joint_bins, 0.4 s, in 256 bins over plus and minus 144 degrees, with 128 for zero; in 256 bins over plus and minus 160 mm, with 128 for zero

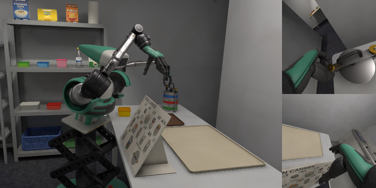R joints 130 37 -57 97 81 -115 55, 494 -137 1170, 0 0 -100, 100 0 0, 96, tips 15 -12 123, 21 106 124, 4 106 125, -13 107 122, -28 104 102. L joints 74 127 -60 84 95 -60 22, 286 767 964, 0 0 -100, -56 -83 0, 28, tips 16 -25 125, 25 -68 126, 7 -68 125, -10 -40 58, -22 -40 52. Torso joints 126. Base. Camera 867 -1206 1312, -38 90 -21, 92 39 3

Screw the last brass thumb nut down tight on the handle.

128 128 128 128 128 128 128 255 128 128 128 128 128 128 128 128 128 128 128 128 128 128 128 117 128 134 130 119 120 159 16 127 122 128 127 133 128 128 132 128 128 128 134 128 129 135 128 128 128 128
